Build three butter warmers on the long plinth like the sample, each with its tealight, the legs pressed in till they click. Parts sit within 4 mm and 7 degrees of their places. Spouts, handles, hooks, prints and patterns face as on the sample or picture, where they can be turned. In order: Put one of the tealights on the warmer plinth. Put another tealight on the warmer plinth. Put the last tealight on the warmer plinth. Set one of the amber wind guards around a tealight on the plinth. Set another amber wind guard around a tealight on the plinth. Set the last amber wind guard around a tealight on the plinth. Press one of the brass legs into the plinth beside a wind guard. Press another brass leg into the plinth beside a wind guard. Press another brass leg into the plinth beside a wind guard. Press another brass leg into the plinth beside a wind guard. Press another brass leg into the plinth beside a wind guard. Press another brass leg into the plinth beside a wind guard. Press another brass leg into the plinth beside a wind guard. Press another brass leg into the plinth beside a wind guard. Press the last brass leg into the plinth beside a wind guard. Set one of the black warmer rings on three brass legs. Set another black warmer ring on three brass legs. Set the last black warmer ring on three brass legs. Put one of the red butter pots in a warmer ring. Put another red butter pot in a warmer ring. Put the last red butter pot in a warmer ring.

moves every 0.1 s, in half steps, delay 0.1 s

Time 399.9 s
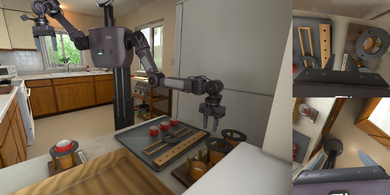C515 R358486468500600500404500527110e333411541 L580587416501600500558499418038e517533483

L475504516500536500500
L475504516500536500500
L473504516500538500500
L475504516500538500500
L475506516500536500500
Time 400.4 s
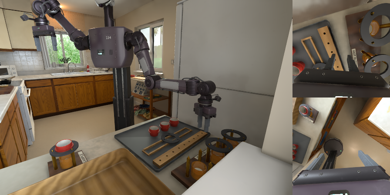C515 R358486469500600500404500527110e333411541 L573589420501600500524499403038e511537487

L475506516500536502500
L474504514502538502500
L474504514500538500500
L475506516500536500500
L475506516500536500500
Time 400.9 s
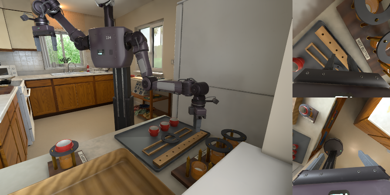C515 R358486469500600500404500527110e333411541 L567590424501600500488500401038e506539491

L475504516500538500500
L473506516500538500500
L473506515500536500500
L473508516500536500500
L473508516500538500500
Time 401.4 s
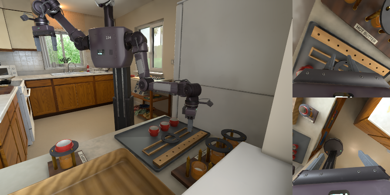C515 R358486469500600500404500527110e333411541 L560592427501600500457500410038e502541495

L473508516500538500500
L471508517500536502500
L470508519500536500500
L468512520500536500500
L468514520500536500500
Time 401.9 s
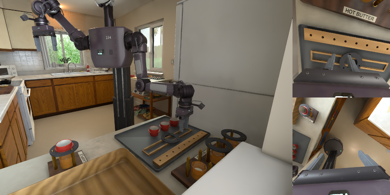C515 R358486469500600500404500527110e333411541 L551595432501600499425500433038e495543500

L470516519502532500500e488502511
L471516517502526500500e492502512
L480518513500518502500
L489520507
L497516505500502500500
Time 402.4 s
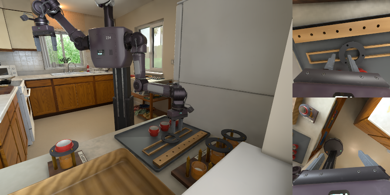C515 R357486469500600500404500527110e333411541 L544600436500600500411500454038e493543504

hold
hold
hold
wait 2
L500500500
hold
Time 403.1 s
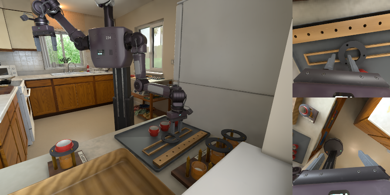C515 R357486469500600500404500527110e333411541 L544602436500600500411500454038e494543505

hold
L500498502
hold
L500500502
L500512502
L500524502500500500479
L500524500
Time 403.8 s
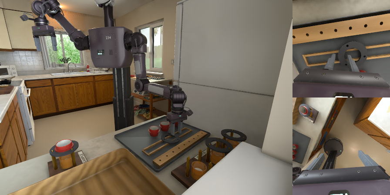C515 R357486469500600500404500527110e333411541 L544605436500600500411500454038e496543506

L500522502
L500512502
hold
L498498502
hold
hold
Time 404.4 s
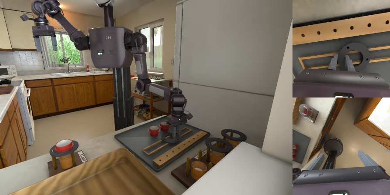C515 R358486469500600500404500527110e333411541 L544608436500600500411500454023e498543507

L498498502500500500490
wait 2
L500486500
L500472498500498500500
L501462485498492500500
L500454471498484500500
L501454459500476500500
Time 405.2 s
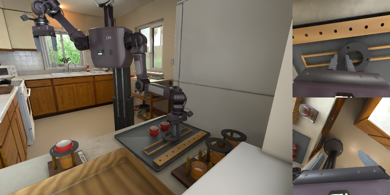C515 R358486469500600500404500527110e333411541 L544602433500600500413500450023e495543503

L501458452500468500500
L501462451500464500500
L501466452498464500500
L500470455498464500500
L500472457498464500500
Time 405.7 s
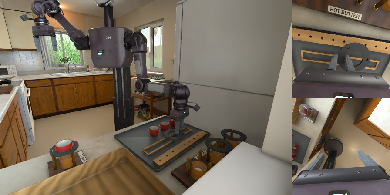C515 R358486468500600500404500527110e333411541 L545592420500600500434500425023e498541493

L500474457498464500500
L501476459498464500500
L501478461498464500500
L500478463500462500500
L500478463500462500500
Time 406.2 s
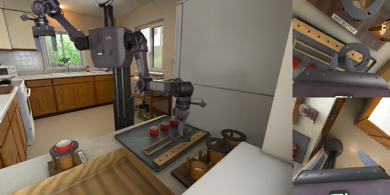C515 R358486469500600500404500527110e333411541 L545587409500600500460500408023e501539487

L499478461498464500500
L501478461498464500500
L501478461498464500500
L499480461498464500500
L499480459498464500500
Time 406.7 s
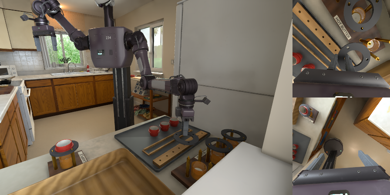C515 R358486469500600500404500527110e333411541 L545581396500600500499500400023e506533476

L500480457498464500500
L500480457498462500500
L500484455500462500500
L499486453500464498500
L499492453498468498500
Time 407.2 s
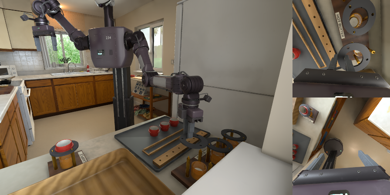C515 R358486469500600500404500527110e333411542 L545578385499600501532501405023e509527467

L500500457498472500500
L501510467498480500500
L499520476498488498500
L497522488498494498500
L498516498
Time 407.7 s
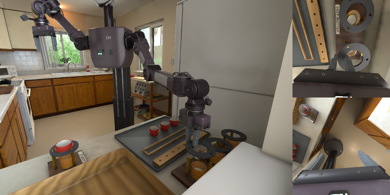C515 R358486468500600500404500527110e333411542 L546580373500600501553501415023e511517457

L499508504
L497500505500500500500
hold
L498494502
hold
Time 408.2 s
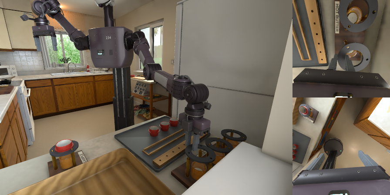C515 R358486469500600500404500527110e333411542 L546583373500600500554500416023e511516456

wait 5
L497494505
hold
hold
hold
L499502504
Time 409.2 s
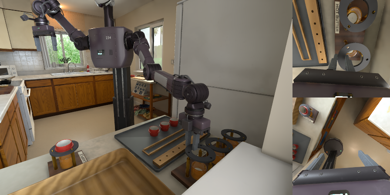C515 R358486469500600500404500527110e333411542 L546583373500600500554500416023e511516456

L499510504
L497512505
L498512502
L498512502
L497510505
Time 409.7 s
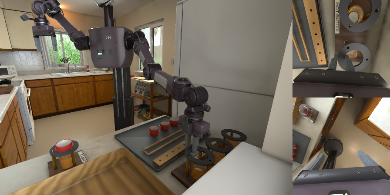C515 R358486468500600500404500527110e333411542 L546587373500600500554500416023e511515455

hold
hold
L499500504500500500512
hold
hold
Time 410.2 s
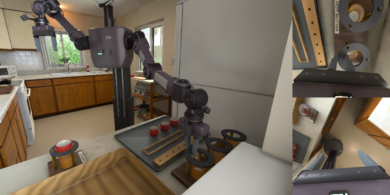C515 R358486469500600500404500527110e333411542 L546588373500600500554500416023e511515455

hold
L498496502
L497486505
L497476507
L499478523
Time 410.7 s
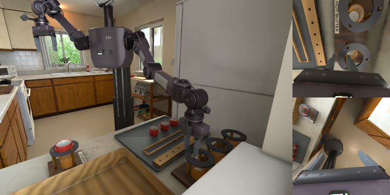C515 R358486468500600500404500527110e333411542 L546587373500600500554500416035e511516456

L500482543502500498540
L498488572505500495500
L501492592505500493500
L501498604506500490500
L502502608508502490500
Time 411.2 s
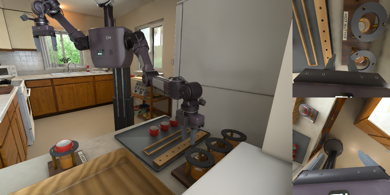C515 R358486469500600500404500527110e333411542 L546584390504600503554500416042e509532475

L503506610508502488500
L503506610508502488500
L502506608508500488500e499524595
L504506608509500488500
L505508610509502488500
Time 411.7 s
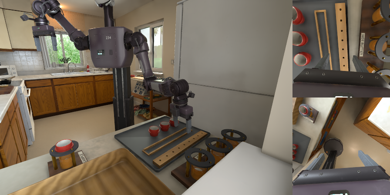C515 R358486469500600500404500527110e333411541 L547585417515599508553499415075e509540498

L502508608508502488500
L502508608508500488500
L502506608508500488500
L504508608508502490500
L504510606508502490500
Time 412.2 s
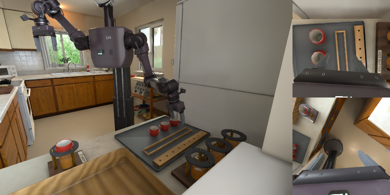C515 R357486469500600500404500527110e333411541 L548587450528595515552499414075e510538532

L503512602508500490500
L503514594506500492500
L503516575503502495500
L500516555501500496500
L501518533502500498500
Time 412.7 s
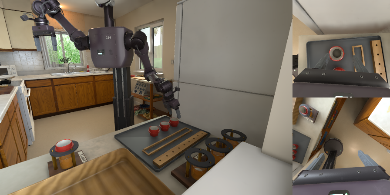C515 R357486469500600500404500527110e333411541 L549591475535592520551499414075e509528552

L501518512
L501510504
hold
L500500502
hold
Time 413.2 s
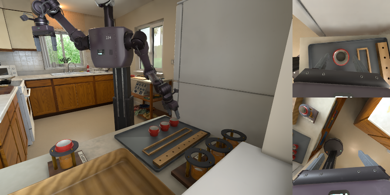C515 R357486469500600500404500527110e333411541 L549594477535591520550500414075e509528553

hold
hold
L502500500
L502502500
hold
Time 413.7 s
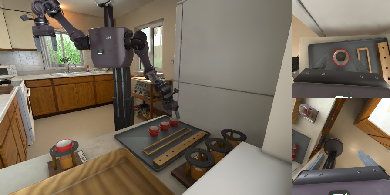C515 R357486469500600500404500527110e333411541 L549595477535591520551500414075e509528552

hold
hold
L502506502
L502514502
L500520500
L500526500500500500479
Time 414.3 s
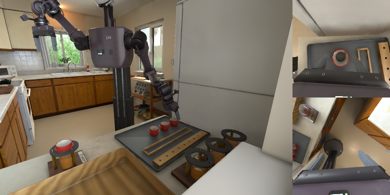C515 R357486469500600500404500527110e333411541 L550597477535591520551500414075e509528552

L500522502
L500514502
hold
hold
hold
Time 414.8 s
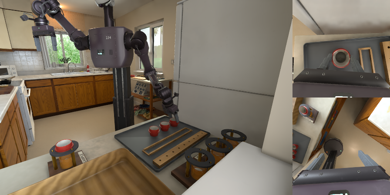C515 R357486469500600500404500527110e333411541 L550601477535591521551500414058e510529551

L500502502500500500494
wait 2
L500490502
L502478500
L506466492
L513458485500502500500
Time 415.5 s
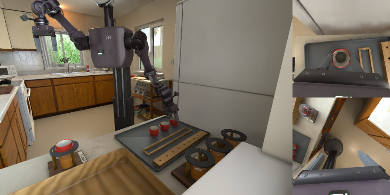C515 R357486469500600500404500527110e333411541 L550598477535591521551500414057e510529551

L524456472500504500500
L534460459500504500500
L545460445500506500500
L555462434500510500500
L559466427500512498500
